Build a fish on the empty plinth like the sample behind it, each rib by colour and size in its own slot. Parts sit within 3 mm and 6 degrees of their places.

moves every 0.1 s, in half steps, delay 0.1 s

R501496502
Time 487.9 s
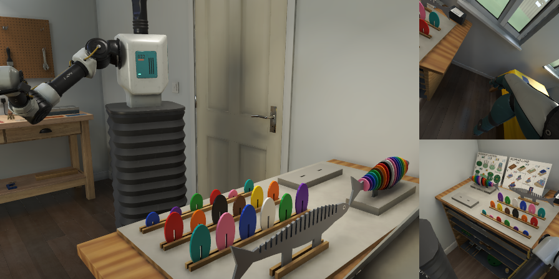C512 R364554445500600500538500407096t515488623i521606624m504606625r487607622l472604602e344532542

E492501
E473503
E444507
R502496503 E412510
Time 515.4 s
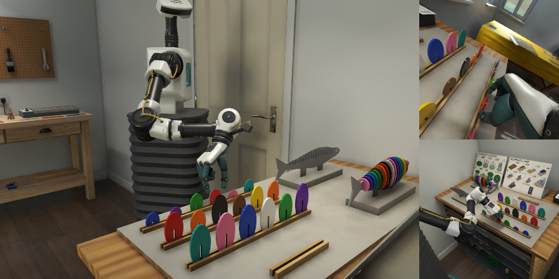C512 R504591489512597481422498437030t515515624i515578625m506544575r490540566l478539559e443550545

R501522503
R499516502t500505500i500495500
Rt500505500i500495500
Rt500501500i500498500
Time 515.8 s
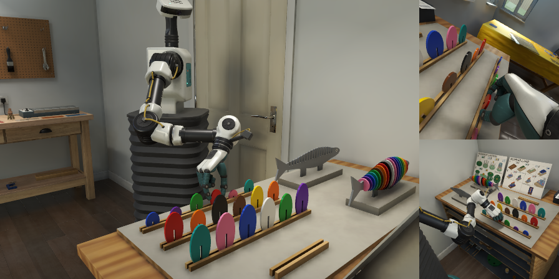C512 R504595489512597481422498437024t515519625i515574626m506543575r490540566l478539559e444553547

Rt500505499i501493499m500500498r500500499l501501499
Rt500510498i501489498m500500497r500500497l501501497
Rt500512498i501488498m500500497
Rt500513498i501488498m500500497r500500497
Rm500500497r500500497l500500498
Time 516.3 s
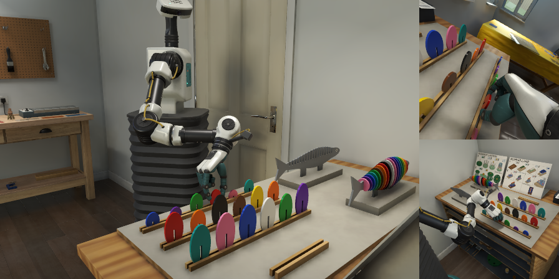C512 R504595489512597481422498437023t515520624i515572626m506544571r491540563l479540557e444553547

R501488503m500500497l500500498
R501468503t501512498m500500497r500500497l500500498
R508442507500498500500i501488497m500500497r499500497l500501498
R520418514499490497500
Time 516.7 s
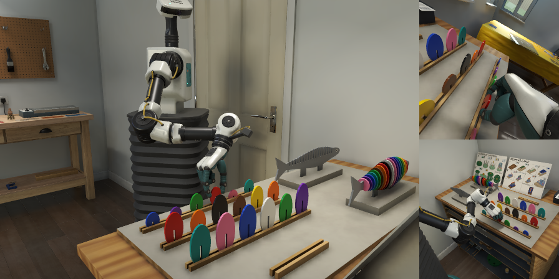C512 R504589489512597481422498437022t515521624i515572626m506544567r490540560l479540554e443549544

R541412529500478493500m500500497r500501497l500501498
R566424549500462488500
R590440564499452486500
R605446573499448486500m500501498r500501499l500501498
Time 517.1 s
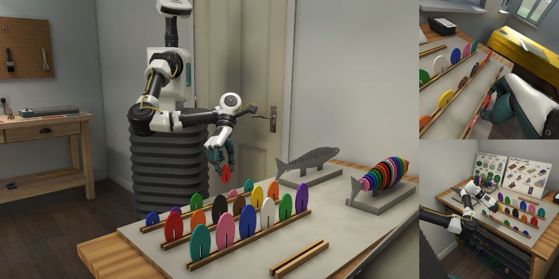C512 R517574498524596485440502420022t515521625i515572625m506544565r490541557l478541552e444545541

R611450576498450487500
R614450578495450490500
R614452578492452493500r499501499
R614456578492456498500
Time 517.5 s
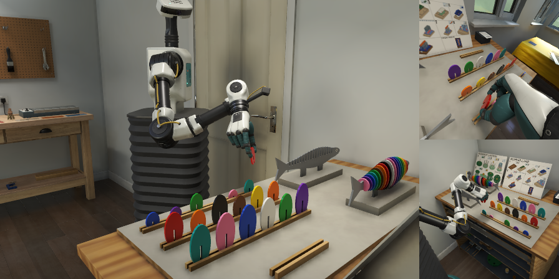C512 R540564514534594493471503404023t515521625i515572625m506545563r490542556l478542551e465562557

R614464578493458500500
R617474580493460503500
R619482581492460505500
R616484582494462506500
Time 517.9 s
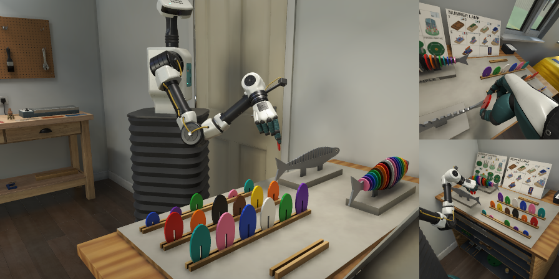C512 R565559530533594499500499400023t515521625i515572625m506545563r490542556l478542551e491564580

R616484582494462506500
R618482583496462507500
R618482583495462509500
R616482582496464507500
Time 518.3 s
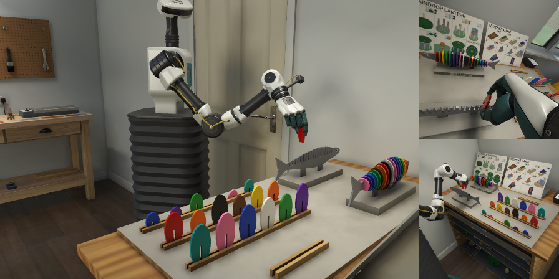C512 R590556547527596504527496404023t515521625i515572625m506545563r490542556l478542551e509556596

R615484581497464505500
R615484581500462504500
R604498572500464504500
R587524562499468502500
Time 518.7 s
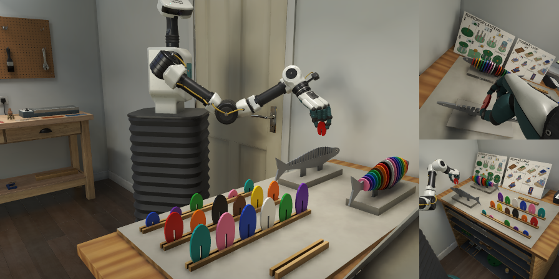C512 R613554563521597508552496414023t515521625i515572625m506545563r490542556l478542551e521542604

R564554545500476500500
R537574527501486498500
R516576512501494498500
R501562503
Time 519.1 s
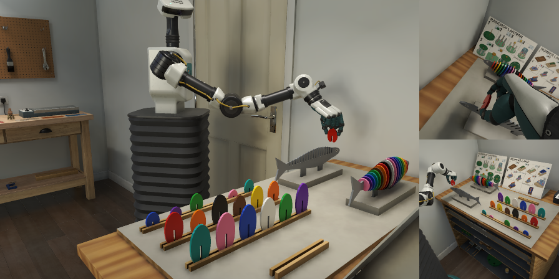C512 R623567570519598511562497422023t515521625i515572625m506545563r490542556l478542551e523540605

R496536500
R496514500
hold
hold
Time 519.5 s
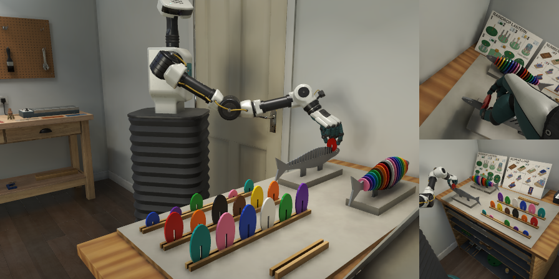C512 R623572570519597511562496422023t515521625i515572625m506545563r490542556l478542551e522542605

hold
hold
Rt500512498i502488498r500501500
R496496502
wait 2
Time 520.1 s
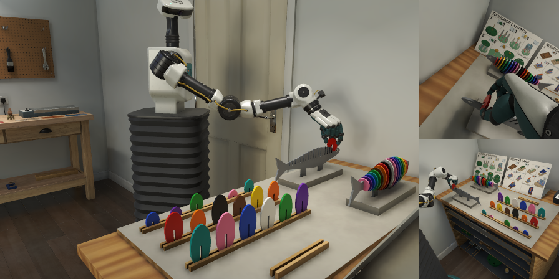C512 R623572569519597511562496421023t515521625i515572625m506545563r490543556l478542551e522542605

hold
R498498503
R497500505501502503500
R497502505
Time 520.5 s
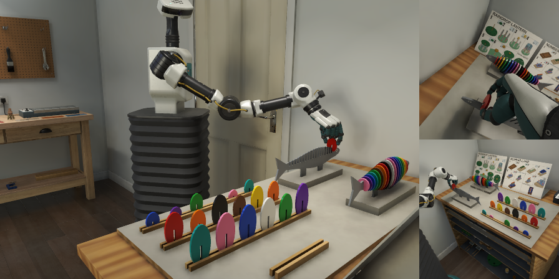C512 R623572570519598511562497421023t515521625i515572626m506545563r490543556l478542551e522542605

R498502503501500503500
R498508503
R499508502
R499508502
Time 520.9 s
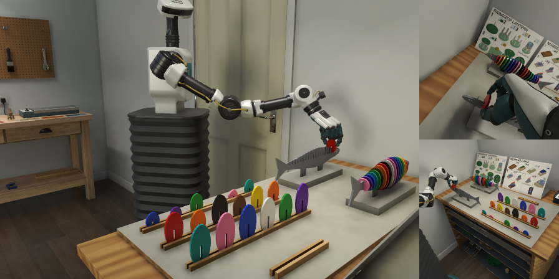C512 R622574570518598512562498421023t515521625i515572626m506545563r490543556l478542551e522541605

R497506501
R496508502
R498508503
R498508503
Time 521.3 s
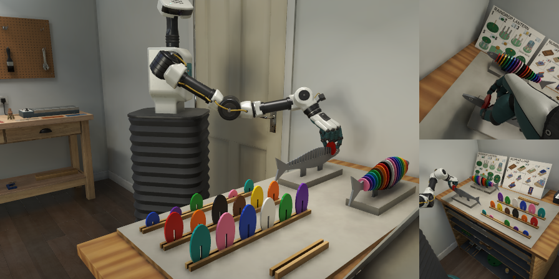C512 R622576570517598512561498421023t515521625i515572626m506545563r490543556l478542551e522542605

R498506503
R498506503
R499506502
R499508502
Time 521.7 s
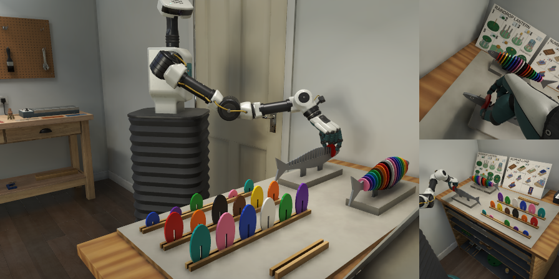C512 R622579570517598512561498421023t515521625i515572626m506545563r490543556l478542551e521542605

R499508502
R498506503498500499500
hold
Rt502512498
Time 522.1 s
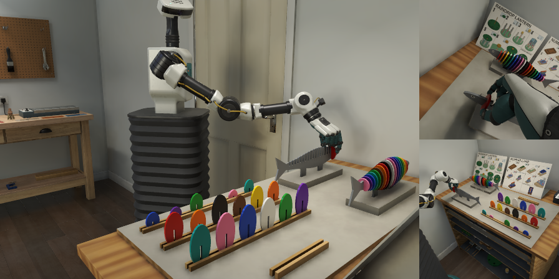C512 R622581570518598511562498421023t515521625i515572626m506545563r490543556l478542551e521543605

hold
hold
hold
Rt501509498i501491498
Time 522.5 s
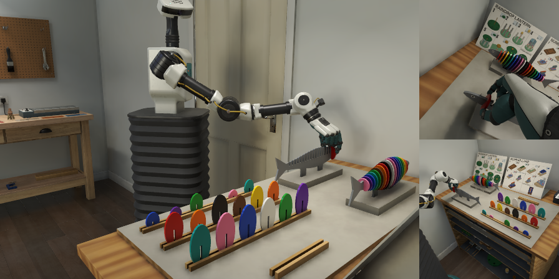C512 R622581570518598511562498421023t515520625i515572626m506545563r490543556l478542551e521543605

R498494503t500503500i500497500
Rt500499500i500501500
R499490502t500497500i500503500
R497474501t500495500i500505500
R496450500500502500500t500494500i500506500m500499505r500498503l500498504
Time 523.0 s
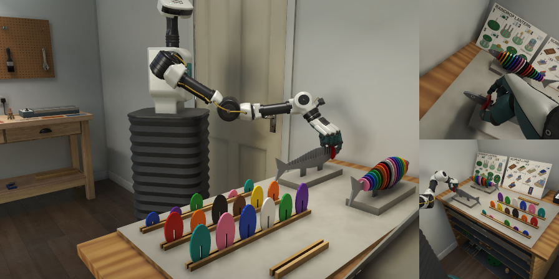C512 R622579570518598511561498421027t515517625i515575626m506545563r490543556l478542551e521543605

R490424494500504500500t500497500i500504500m500500506r500499503l500499503
R479410485500506500500m500500507r500498507l501498506
R457420462500514500500m500500506r500500504l501499503
R433446441499522502500t500501500m500499505r500499503l500500502
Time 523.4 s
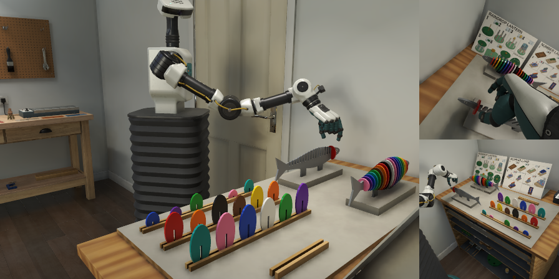C512 R618563566519598510557498418032t515514625i515579626m506544571r490541562l478539556e522542604

R412474421499530502500r500500502l500500502
R400494409500532500500r500500502
R395504404500534500500m500500501r500500502
R395506404500536500500r500500502l501500502
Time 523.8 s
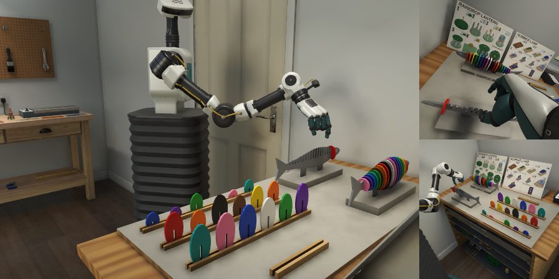C512 R599561548521598506538498407031t515515625i515579626m506543574r490541564l478539558e513551595

R393504403500538500500
R393504403499536502500r500499501
R393504403499536502500r500499501
R395504404500536500500
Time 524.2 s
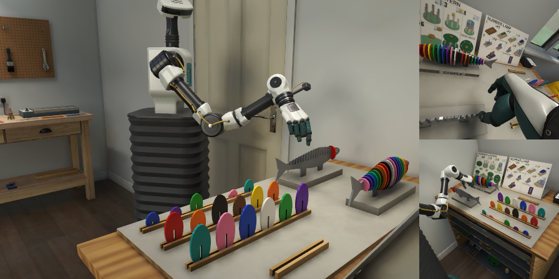C512 R577563527521598500512498401031t515515625i515579626m506543574r490540566l479539559e501558581

R396504405500536500500
R395504404499536502500
R395504404499536502500
R395502406500536500500
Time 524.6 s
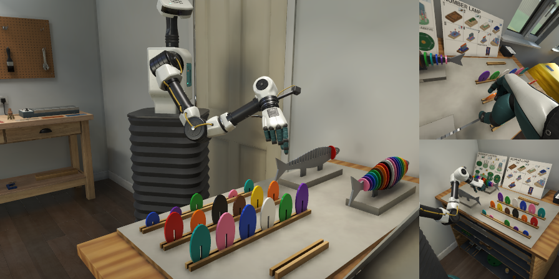C512 R556564506521598495487498401031t515515625i515579626m506543574r490540566l479539559e485558563

R395502406498536499500
R395502404498536499500
R395502404500534500500
R396502405500534500500
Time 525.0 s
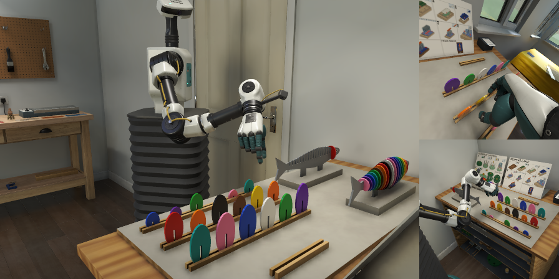C512 R534566485520597489462498408031t515515625i515579626m506543574r490540566l479539559e465550545

R396504405500536500500
R396504405500536500500
R395502404499536502500
R396502405499536502500
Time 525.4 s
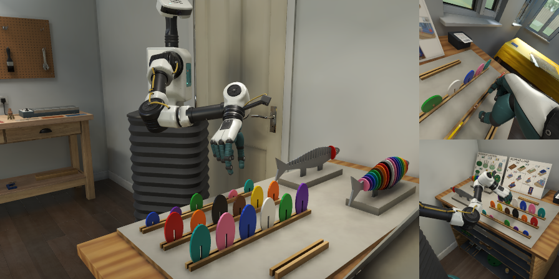C512 R512567465516597485440498420031t515515625i515579626m506543574r490540566l479539559e450535534

R404508412500534500500
R412520421500530500500
R431542440498524499500
R454560460497516501500
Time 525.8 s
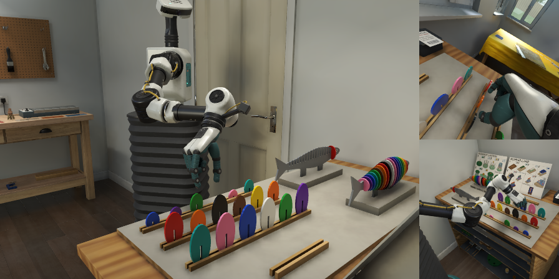C512 R494572448513597482424498435031t515515625i515579626m506543574r490540566l479539559e449531532

R477560484499508502500
R494546499
R501524505
R501508505
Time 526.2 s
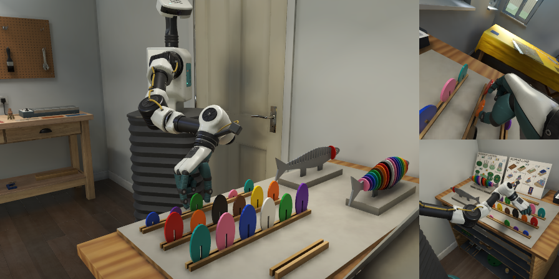C512 R491582445512597481422498438031t515515625i515579626m506543574r490540566l479539559e454537535

hold
hold
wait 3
R501494505
hold
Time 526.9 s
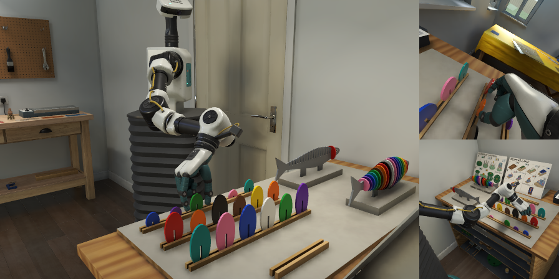C512 R491583445512597481422498438031t515515625i515579626m506543574r490540566l479539559e454537535

hold
hold
R498512503
R498528503
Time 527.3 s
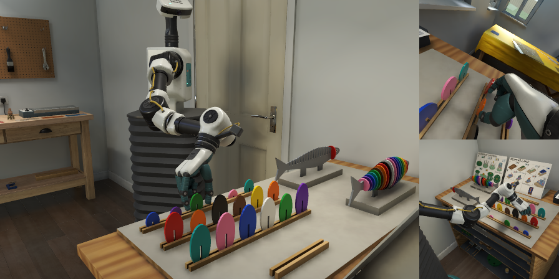C512 R492583445512597481422498438031t515515625i515579626m506543574r490540566l479539559e455537535

R500534504
R501528505t500505500i500495500
R500520504
R500514504t500505500i500494500
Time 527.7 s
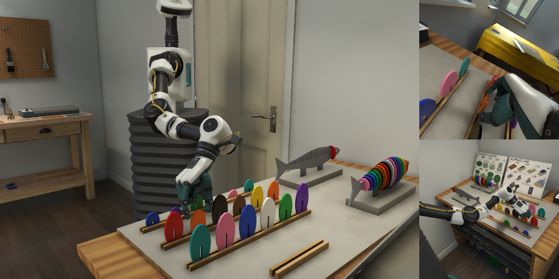C512 R492590445512597481422498438028t515517625i515577626m506543574r490540566l479539559e457541537

R498506503t500505500i500494500
Rt500501500i500498500
Rt500505499i500494499m500500499r500500499l500500499
Rt500510498i501490498m500500497r500500497l500500497
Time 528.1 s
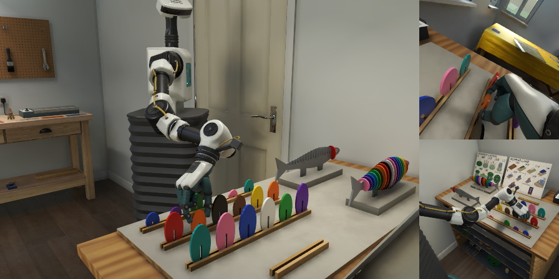C512 R492591445512597481422497438024t515519625i515574626m506543574r490540566l479539559e458541537

Rt500512497i501488497
Rm500500497r500500497
Rt500513498i501488498m500500497r500500497l501501498
R500486504t501513498m500500497l501501498
R500466504m500500497r500500497l501501498
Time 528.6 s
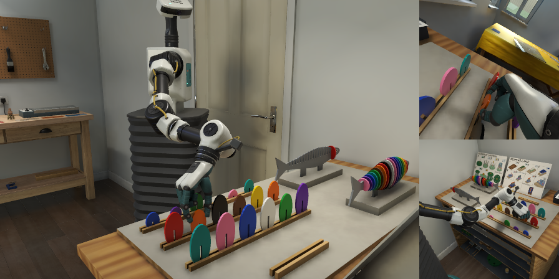C512 R492591445512597481422498438023t515520624i515573625m506543570r490540562l479540556e458541537

R498436503t501512498m500500497r500500497l500500498
R500406504
R510392515500496500500m500500497r500501497l500500498
R529396534500488500500
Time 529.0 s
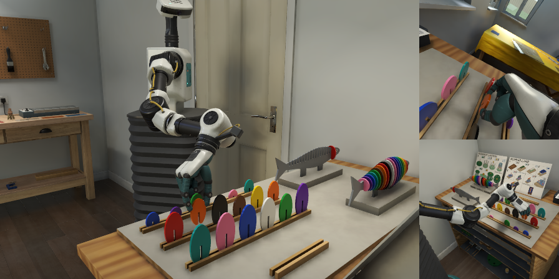C512 R492578445512597481422497437023t515521624i515573626m506543566r490540559l479540553e451533533

R552420557500480500500
R573448577500474500500m500501498r500501499l500501499
R589470589503468499500
R600480598503464499500
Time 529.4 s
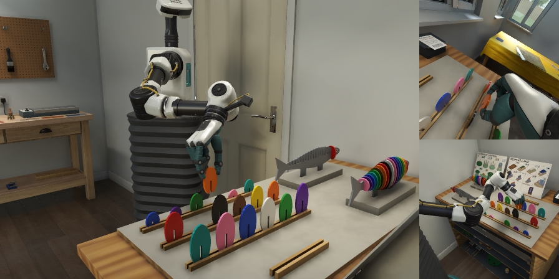C512 R504563457515597482432497427023t515521624i515573626m506544564r490541557l478541552e447528531

R603482600500464500500m500501499r499501499l500501499
R603484600500464500500
R603484600500464500500
R602484599500464500500
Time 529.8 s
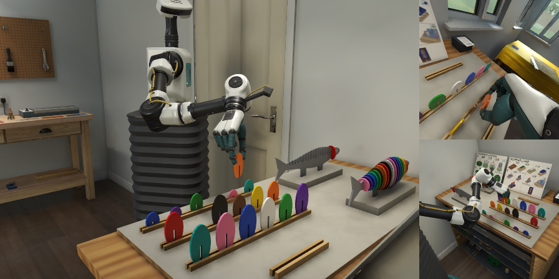C512 R525560478518597487453497412023t515521624i515573626m506545563r490542556l478542551e461544540

R603482600500464500500
R603482600500464500500
R602482599500464500500
R601484600500462500500
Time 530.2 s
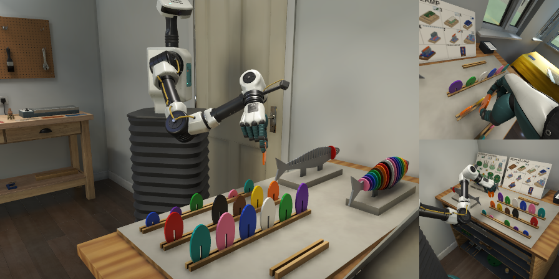C512 R547557498521598492477497403023t515521624i515573626m506545563r490542556l478542551e482555556

R600484598500462500500
R600482598499464497500
R601482600499464497500
R599482599500464500500
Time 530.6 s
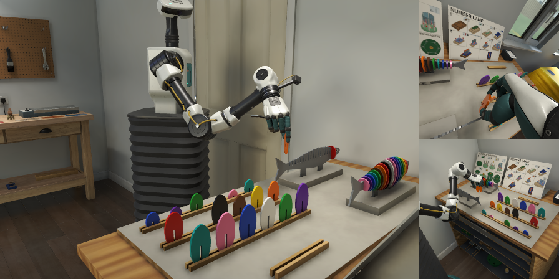C512 R568554518522597498504497400023t515521624i515573626m506545563r490542556l478542551e500556574

R599482599500464500500
R602482599500464500500
R600482598500464500500
R600482598501464498500
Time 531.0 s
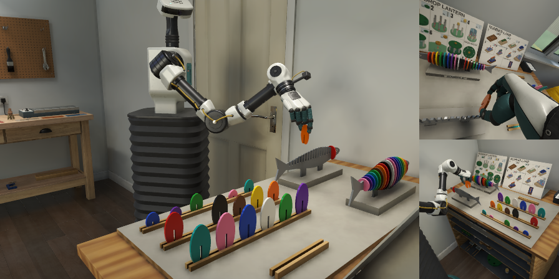C512 R589551539521598503529497404023t515521624i515573626m506545563r490542556l478542551e513550590

R597482598499464497500
R596484596499466497500
R584502586500470500500
R571530571501474498500
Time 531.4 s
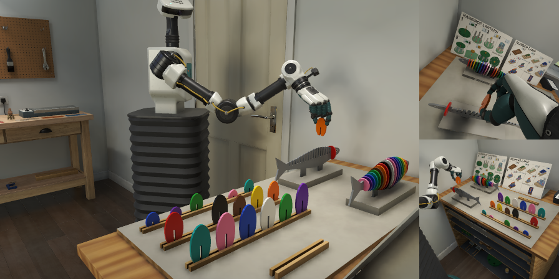C512 R610549558520598508552497415023t515521624i515573626m506545563r490542556l478542551e522541601

R549558551501480498500
R527576528
R509578512501496498500
R500560504
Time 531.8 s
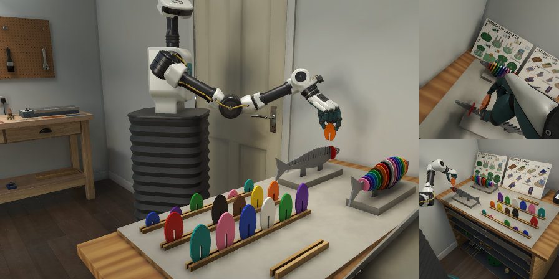C512 R619562568519598511562497421023t515521624i515573626m506545563r490542556l478542551e522542604

R497534501
R497512501
hold
hold
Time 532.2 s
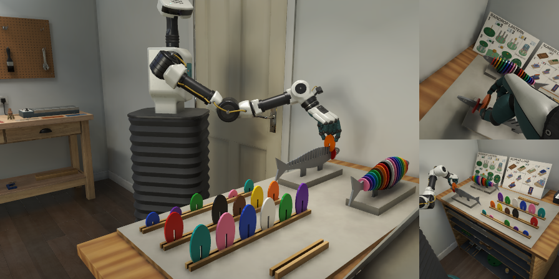C512 R619568568519597511562497422023t515521624i515573626m506545563r490542556l478542551e520544604

hold
hold
hold
R497496501
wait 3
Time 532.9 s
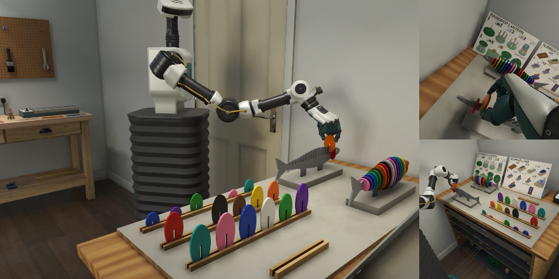C512 R619568567519597511562497422023t515521624i515573626m506545563r490542556l478542551e520544604

hold
R498498503
hold
R498502503
R498506503
R498508503
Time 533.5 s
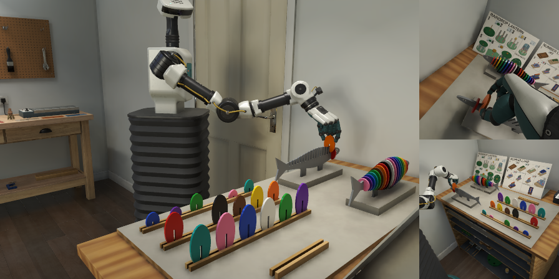C512 R619569567519597511562497422023t515521624i515573626m506545563r490542556l478542551e520544604

R499508502
R499508502
R496508502t500512498i502487497r500501500
R496508502499498497500
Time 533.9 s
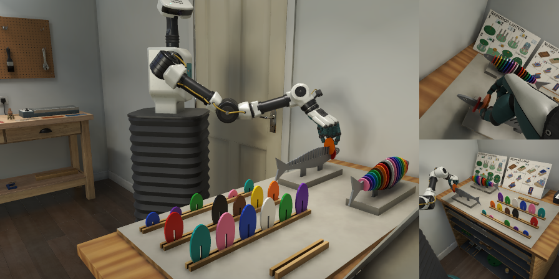C512 R619572567519597511562497422023t515521624i515573626m506545563r490542556l478542551e519545604

R498508503
R499508502500500500500
R499508502
R499506502
